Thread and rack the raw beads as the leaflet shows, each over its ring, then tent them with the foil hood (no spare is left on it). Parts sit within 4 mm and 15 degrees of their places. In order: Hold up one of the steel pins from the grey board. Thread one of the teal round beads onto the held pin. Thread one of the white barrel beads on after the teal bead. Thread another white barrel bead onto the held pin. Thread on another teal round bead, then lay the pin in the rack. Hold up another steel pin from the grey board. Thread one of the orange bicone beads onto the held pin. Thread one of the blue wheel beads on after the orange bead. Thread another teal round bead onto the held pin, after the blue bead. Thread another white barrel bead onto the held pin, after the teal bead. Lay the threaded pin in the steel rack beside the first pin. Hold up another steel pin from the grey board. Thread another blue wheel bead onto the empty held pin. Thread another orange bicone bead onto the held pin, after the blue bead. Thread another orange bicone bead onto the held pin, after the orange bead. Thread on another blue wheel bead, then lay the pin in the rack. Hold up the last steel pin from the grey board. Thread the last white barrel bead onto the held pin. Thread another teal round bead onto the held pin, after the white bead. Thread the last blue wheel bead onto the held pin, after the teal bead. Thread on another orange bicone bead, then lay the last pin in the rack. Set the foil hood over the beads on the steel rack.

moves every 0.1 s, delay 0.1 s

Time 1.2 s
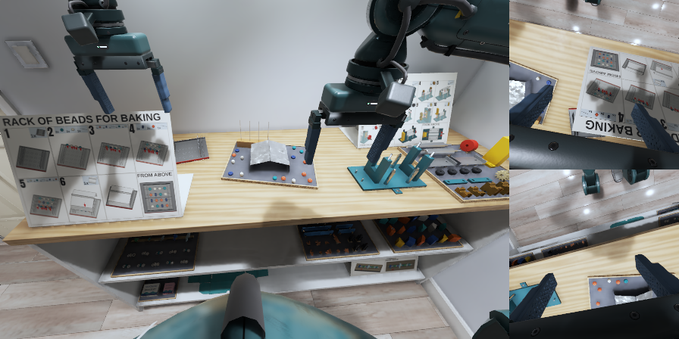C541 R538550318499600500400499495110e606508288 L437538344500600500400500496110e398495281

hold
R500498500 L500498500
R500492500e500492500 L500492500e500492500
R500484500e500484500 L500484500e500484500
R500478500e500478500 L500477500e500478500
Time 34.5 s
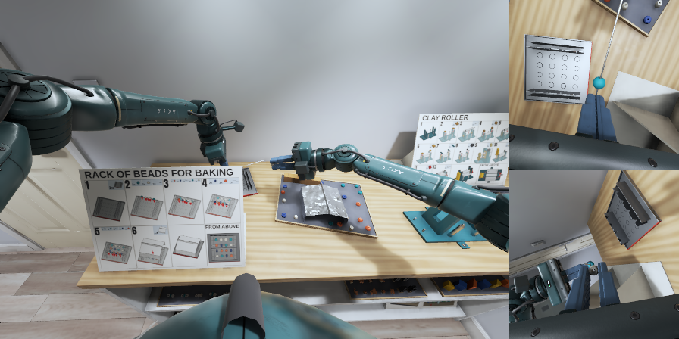C541 R511591368410530532527595485013e605565291 L475602367521598503512501401000e424522307

R493499499502497506500
hold
hold
hold
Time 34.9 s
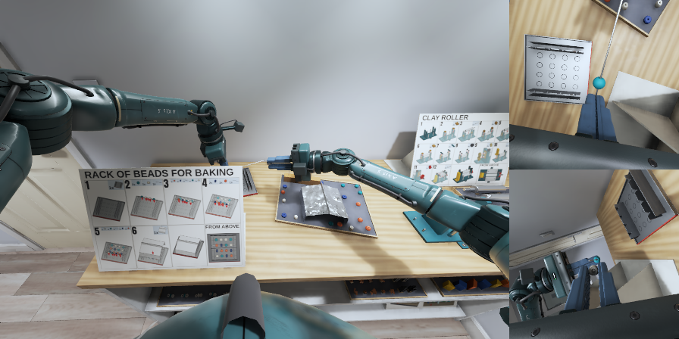C541 R509590368408525530522597487013e603568290 L475602367521598503512501401000e424522307

R499499503500500499500
R498498507500500497500
R497498508500500497500
R497499507500500497500
R497500505
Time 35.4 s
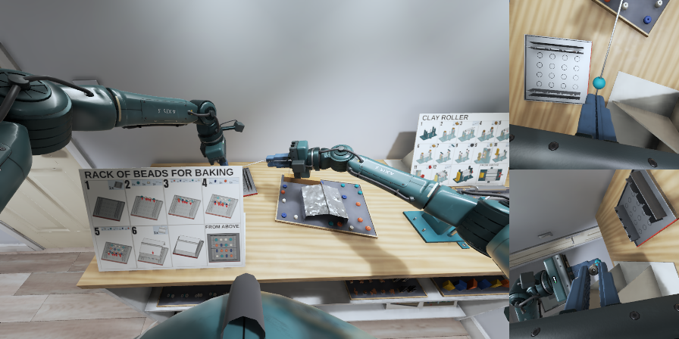C541 R508590371409528530525596487013e601566293 L475602367521598503512501401000e424522307

R496500503
R495501500
R493502499
R491502499
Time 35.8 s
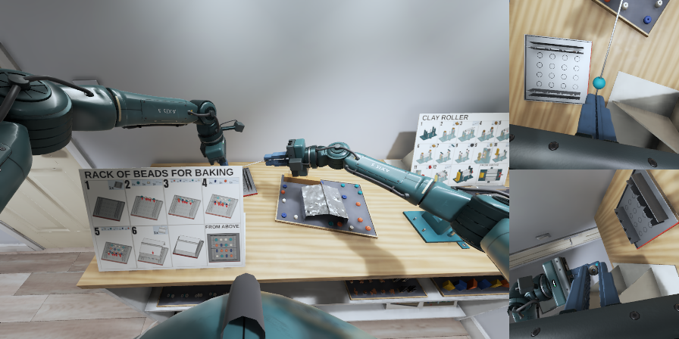C541 R506590372409529530526596488013e600566294 L475602367521598503512501401000e424522307

R488503499
R482505498
R476507497
R472507497
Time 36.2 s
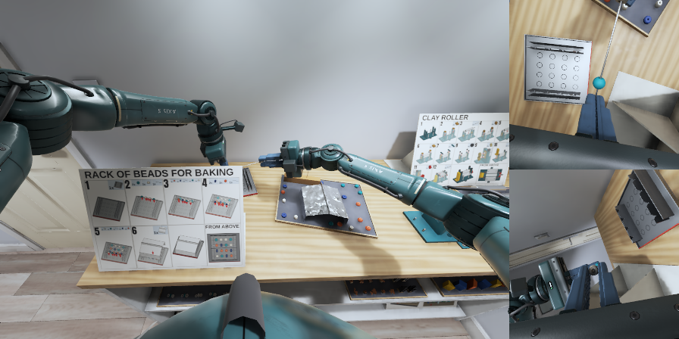C541 R500592371409529530526596487013e596567296 L475602367521598503512501401000e424522307

R471508497
R474507497501500500500
R480505498
R490503499
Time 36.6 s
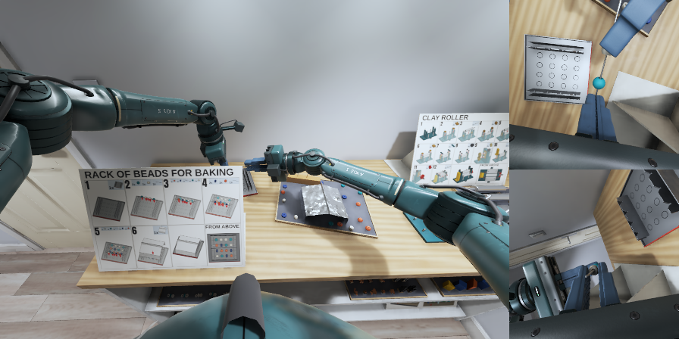C541 R488595370409529530526596488013e590569299 L475602367521598503512501401000e424522307

hold
R500500500
hold
hold
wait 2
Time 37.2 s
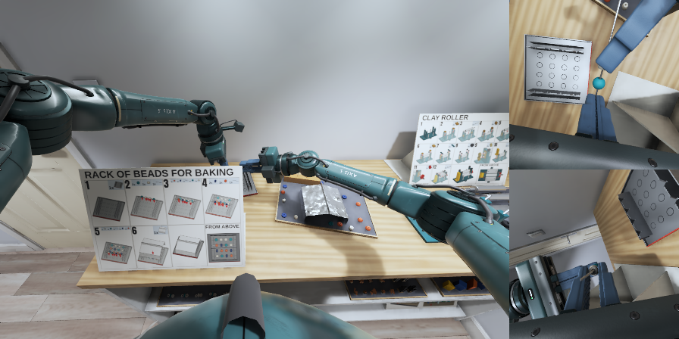C541 R487595370409529530526596488013e589569300 L475602367521598503512501401000e424522307

R501499500
hold
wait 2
R500500500500500500508
hold
